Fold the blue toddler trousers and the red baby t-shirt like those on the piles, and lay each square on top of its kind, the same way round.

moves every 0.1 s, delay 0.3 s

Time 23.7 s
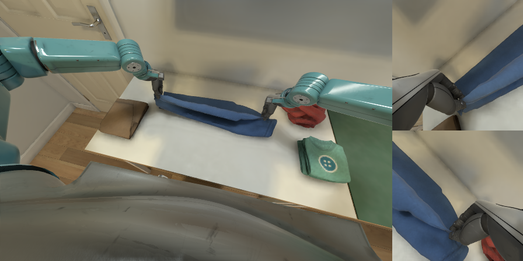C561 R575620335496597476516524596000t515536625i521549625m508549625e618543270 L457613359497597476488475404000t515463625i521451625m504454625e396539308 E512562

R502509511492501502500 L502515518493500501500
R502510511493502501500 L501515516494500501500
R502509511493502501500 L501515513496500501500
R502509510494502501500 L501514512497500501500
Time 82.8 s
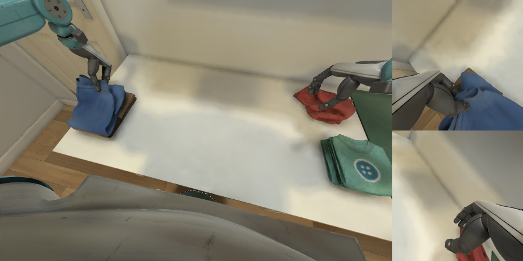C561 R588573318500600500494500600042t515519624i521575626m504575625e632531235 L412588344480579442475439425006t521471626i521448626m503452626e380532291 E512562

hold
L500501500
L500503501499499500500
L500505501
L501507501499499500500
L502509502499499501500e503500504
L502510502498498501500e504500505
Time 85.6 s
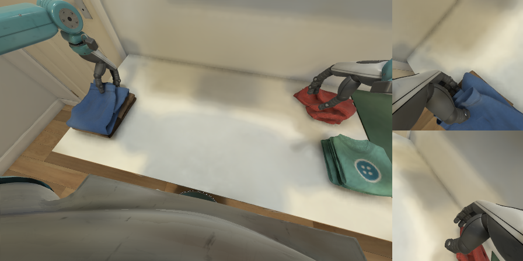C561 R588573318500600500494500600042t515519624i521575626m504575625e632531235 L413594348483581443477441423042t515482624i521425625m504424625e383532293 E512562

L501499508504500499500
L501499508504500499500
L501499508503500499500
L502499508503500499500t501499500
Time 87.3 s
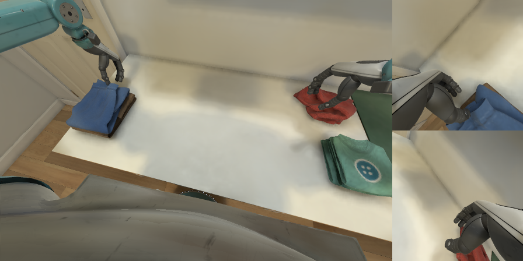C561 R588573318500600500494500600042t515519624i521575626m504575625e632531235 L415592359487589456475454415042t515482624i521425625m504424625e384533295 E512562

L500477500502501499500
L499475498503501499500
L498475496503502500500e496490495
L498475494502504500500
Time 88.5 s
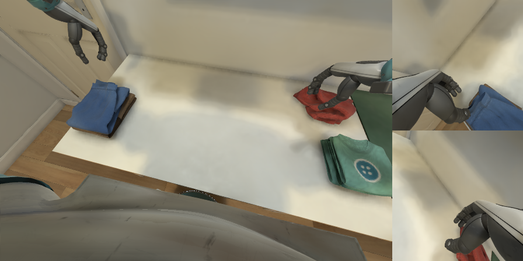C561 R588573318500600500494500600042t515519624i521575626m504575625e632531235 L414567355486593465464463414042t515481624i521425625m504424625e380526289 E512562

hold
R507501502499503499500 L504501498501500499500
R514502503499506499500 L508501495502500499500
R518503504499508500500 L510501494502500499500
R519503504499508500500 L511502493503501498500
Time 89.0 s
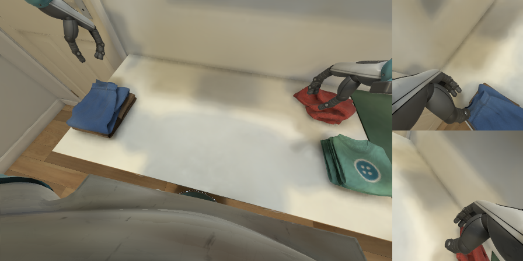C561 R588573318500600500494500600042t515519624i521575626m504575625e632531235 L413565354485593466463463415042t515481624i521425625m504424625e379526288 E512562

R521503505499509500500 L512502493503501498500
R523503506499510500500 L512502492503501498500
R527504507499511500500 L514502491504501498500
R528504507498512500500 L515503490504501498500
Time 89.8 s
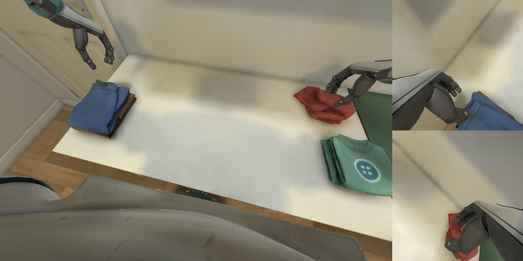C561 R604575322500600497517503598042t515519624i521575626m504575625e633532234 L422567349488596474460471413042t515481624i521425625m504424625e376528284 E512562

R530505508498513501500 L517503490504501497500
R529503508499512500500 L516503491504501498500
R527504506499512500500 L514502491504501498500
R525504505499511500500 L513502491504501498500
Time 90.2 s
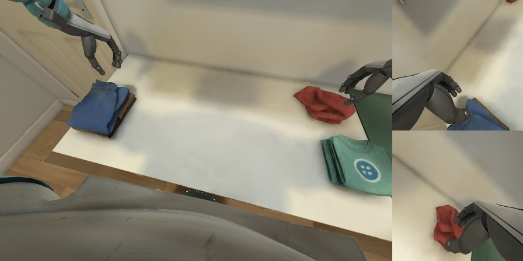C561 R619577326497600494538507592042t515519624i521575626m504575625e632532236 L431568344491598482458480411042t515481624i521425625m504424625e374529281 E512562

R522503505499509500500 L512502492503501498500
R520502505499508500500 L511502493503501498500
R519502505499508500500 L510502494503500498500
R516502504500507500500 L509502495502500499500
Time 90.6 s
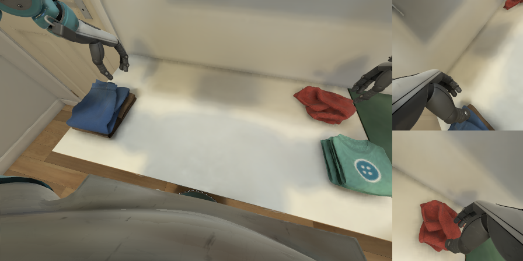C561 R631579329495600492553509584042t515519624i521575626m504575625e631532239 L437569341494599488457486411042t515481624i521425625m504424625e373530280 E512562

R510502502500504500500 L505501497
hold
R500500500
L500500500
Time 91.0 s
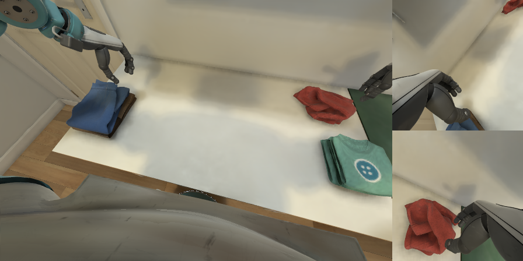C561 R638580331494599492563510577042t515519624i521575626m504575625e631532242 L441570338496600492456491411042t515481624i521425625m504424625e373530279 E512562

hold
hold
R506501503501500500500t500496500i500504500m500504500
R512503505502500499500
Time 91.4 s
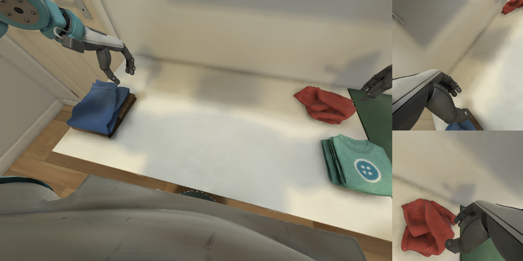C561 R639580331494599492563510577042t515519624i521575626m504575625e631532243 L442570338496600492456491411042t515481624i521425625m504424625e373530279 E512562

R516506506502499498500i500503500m500503500
R517507507502499498500
R518509509503499498500
R519511510503499497500
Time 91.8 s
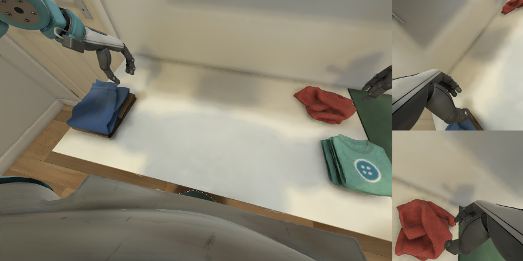C561 R643581332495600493563509577048t515516624i521579626m504579625e630532243 L442570338496600492456491411042t515481624i521425625m504424625e373530279 E512562

R520514510503500497500
R519515511504500497500
R517516511503500497500
R514516510503500498500
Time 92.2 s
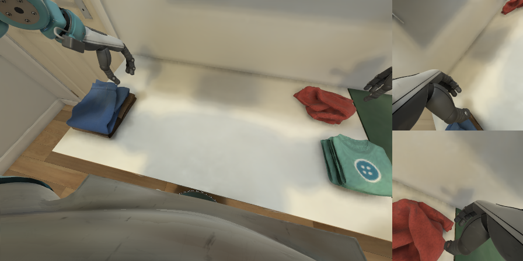C561 R651585336498600497563504578049t515515624i521579626m504579625e630534245 L442570338496600492456491411042t515481624i521425625m504424625e373530279 E512562

R511516510503500498500e496504509
R509516508502500498500
R507514508502500498500
R506513506
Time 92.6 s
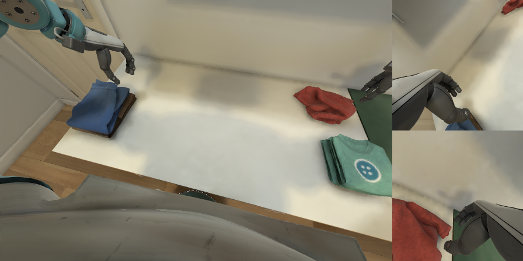C561 R657592341501600501563498578049t515515624i521579626m504579625e628537249 L442570338496600492456491411042t515481624i521425625m504424625e373530279 E512562

R503508504501500499500
hold
hold
hold
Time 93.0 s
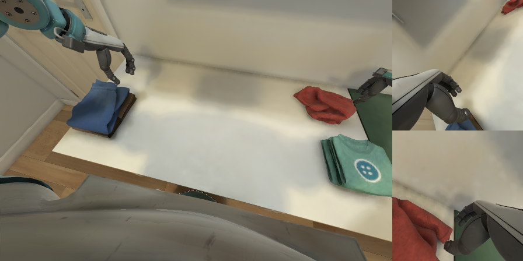C561 R660598344503600503562495578049t515515624i521579626m504579625e626539253 L442570338496600492456491411042t515481624i521425625m504424625e373530279 E512562

hold
hold
hold
R500499501
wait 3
R500503500
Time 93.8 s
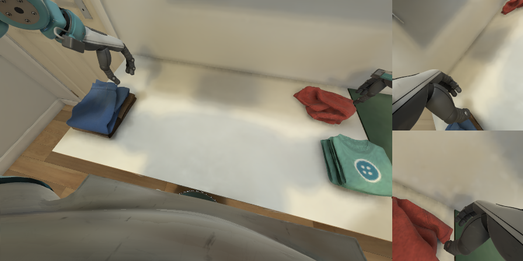C561 R660598344504600504562495578049t515515624i521579626m504579625e626540253 L442570338496600492456491411042t515481624i521425625m504424625e373530279 E512562

R500507501
R499510501
R499511501
R499512501499500501500
R500512502
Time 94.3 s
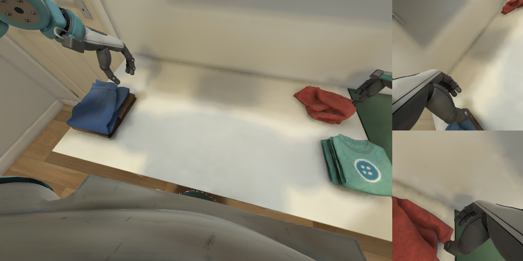C561 R660599344504600504562495578049t515515624i521579626m504579625e626540254 L442570338496600492456491411042t515481624i521425625m504424625e373530280 E512562

R500512502
R499512502
R499510501
R499508501
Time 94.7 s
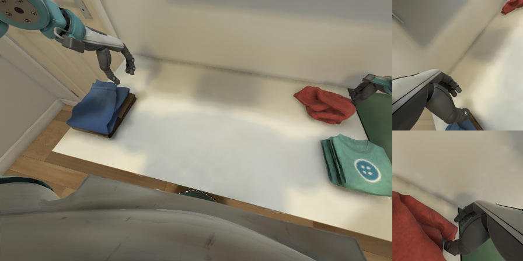C561 R660604345503600503563496578049t515515624i521579626m504579625e625542256 L442570338496600492456491411042t515481624i521425625m504424625e373530279 E512562

hold
hold
hold
Rt500506500i500495500m500495500
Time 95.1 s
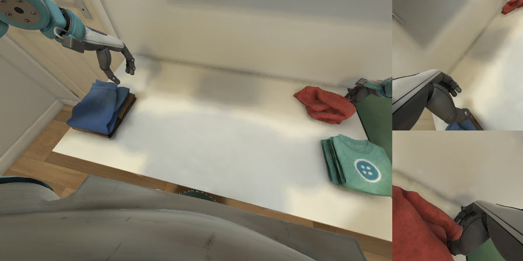C561 R660608346503600503562496578049t515515624i521579626m504579625e624544257 L442570338496600492456491411042t515481624i521425625m504424625e373530279 E512562

hold
Ri500494500m500495500
Rt500504500i500494500m500495500
Rt500504500i500494500m500495500
R501501501t500504500i500494500m500495500
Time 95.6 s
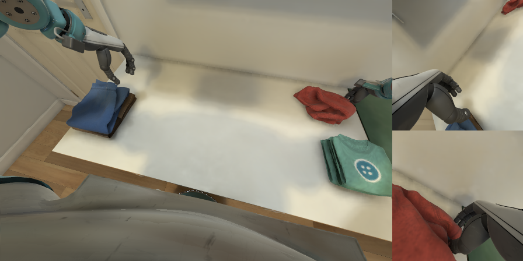C561 R660609346503600503562496578042t515519624i521575626m504576625e624545257 L442570338496600492456491411042t515481624i521425625m504424625e373530279 E512562

Rt500504500i500494500m500495500
R500500500t500504500i500494500m500495500
Rt500505500i500494500m500495500
Rt500505500i500494500m500495500
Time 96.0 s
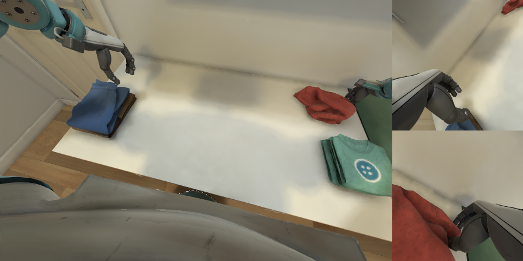C561 R660609346503600503562496578031t515523624i521568626m504570625e623545257 L442570338496600492456491411042t515481624i521425625m504424625e373530279 E512562

Rt500505500i500494500m500495500
Rt500505500i500493500m500495500
Rt500505500i500493500m500495500
Rt500505500i500493499m500495500
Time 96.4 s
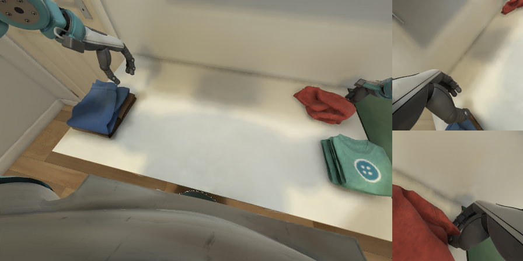C561 R660609346503600503562496578019t515529625i521561626m504563625e623545257 L442570338496600492456491411042t515481624i521425625m504424625e373530280 E512562

Rt500505500i500492499m500495500
Rt500506500i500493499m500495500
Rt500507500m500494500
Rt500505499m500494499
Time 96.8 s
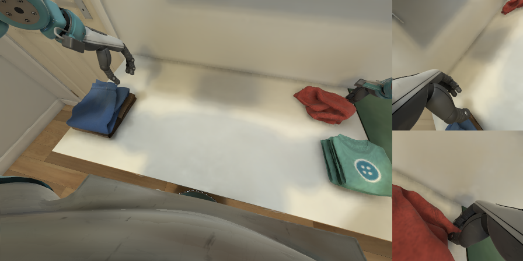C561 R660609346503600503562496578007t515534625i521554626m504557626e624545257 L442570338496600492456491411042t515481624i521425625m504424625e373530279 E512562

Rt500504498i499497499m500493499
R500501500t500514496i499493497m500497498
Rt502527491i498485494m501494496
Rt504538483i497478489m501491493
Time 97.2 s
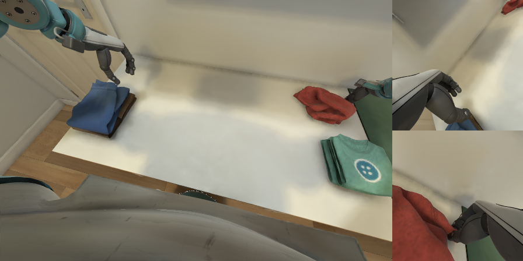C561 R660608346503600503562496578002t515534626i522550626m504552626e624545257 L442570338496600492456491411042t515481624i521425625m504424625e373530280 E512562

Rt505541481i497477488m501489494
hold
hold
R500501501i497475487
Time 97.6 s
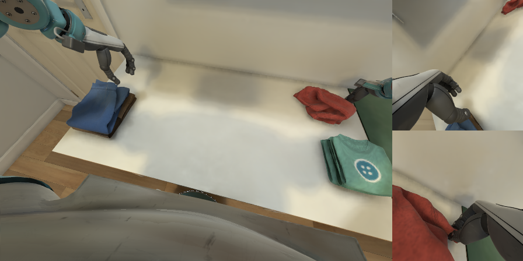C561 R660608346503600503562496578000t515535626i521550625m504550625e624545257 L442570338496600492456491411042t515481624i521425625m504424625e373530280 E512562

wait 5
R500502501
hold
hold
hold
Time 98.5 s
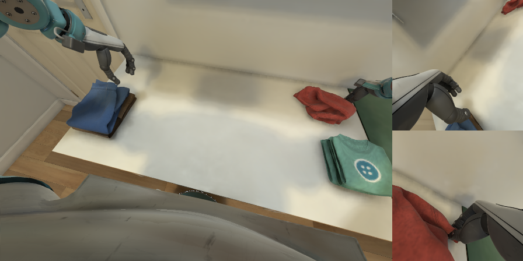C561 R660609346503600503562496578000t515536626i521551626m504551626e623545257 L442570338496600492456491411042t515481624i521425625m504424625e373530280 E512562

hold
R501502501
hold
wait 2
R499493499501499499500
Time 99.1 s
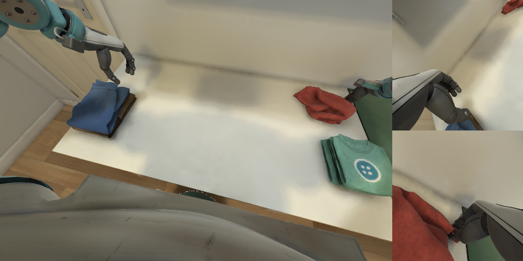C561 R660609347503600503562496578000t515536626i521551626m504551626e623545258 L442570338496600492456491411042t515481624i521425625m504424625e373530280 E512562

R497484498502498498500
R496478498504497497500
R496478497504497497500
R495478498504497497500e508489485
R494478498504496497500e507489486 Le498497499
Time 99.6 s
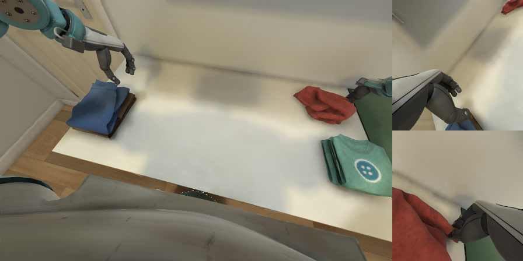C561 R659606346504600504561494579000t515537626i521551626m504550625e624543256 L442570338496600492456491411042t515481624i521425625m504424625e373530279 E512562

R494478498505496497500
R494478497505496497500
R492479497506496497500
R491479498506496496500
